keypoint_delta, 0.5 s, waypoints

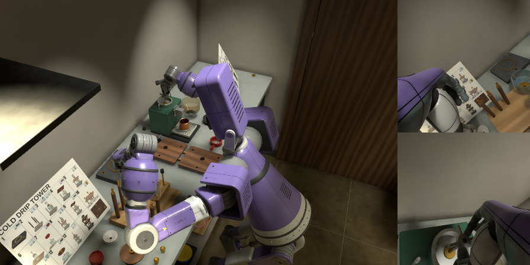R -180 1093 1649, 0 100 0, -37 0 93, 12, tips 17 27 106, 18 64 108, 7 44 66, -10 42 59. L -249 929 901, 0 100 0, 85 0 -53, 43, tips 15 -18 124, 24 -75 126, 6 -76 125, -10 -40 66. Base. Camera 1313, 0 64 77, 100 -1 0

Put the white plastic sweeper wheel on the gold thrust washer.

R500510500499500504502500496t499501499i500497499m500500500r500500500 L500500500496500502504500498t500499500i500501500r500500500 B500500500
